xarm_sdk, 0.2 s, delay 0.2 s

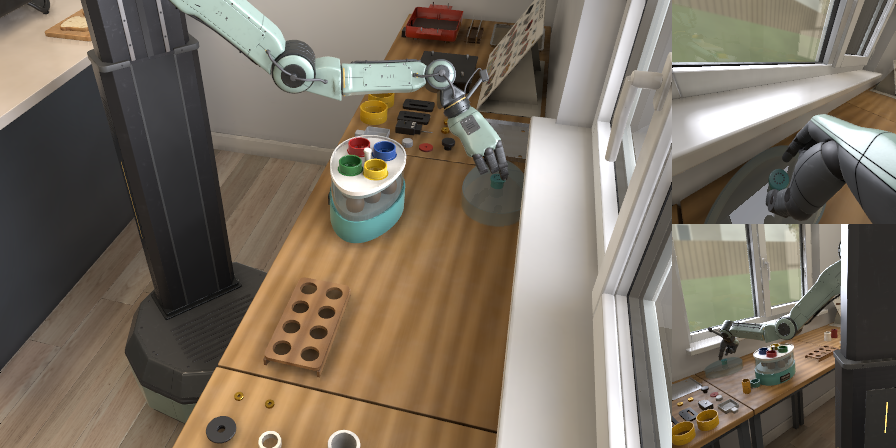R 567 601 100, 16 43 -89, 94 -34 0, 31, tips 20 22 148, 19 92 151, 8 52 89, -13 48 80. Base. Camera 1420 -423 957, -65 42 -63, 55 83 -1
arm.set_servo_cartesian([567.3, 600.8, 99.7, 179.8, -27.1, 70.4])
arm.set_gripper_position(231)
arm.move_thumb(19.6, 21.8, 148.5)
arm.move_index(18.6, 92.1, 150.8)
arm.move_middle(7.9, 52.1, 89.0)
arm.move_ring(-13.3, 48.2, 79.6)
base.move(0.0, 0.0, 0.0)

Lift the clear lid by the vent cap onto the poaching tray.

arm.set_servo_cartesian([573.1, 600.5, 92.9, 179.9, -27.1, 70.3])
arm.set_gripper_position(222)
arm.move_thumb(19.6, 21.9, 148.5)
arm.move_index(18.6, 90.8, 150.0)
arm.move_middle(7.8, 52.1, 88.5)
arm.move_ring(-13.3, 48.1, 79.5)
base.move(0.1, 0.0, 0.0)
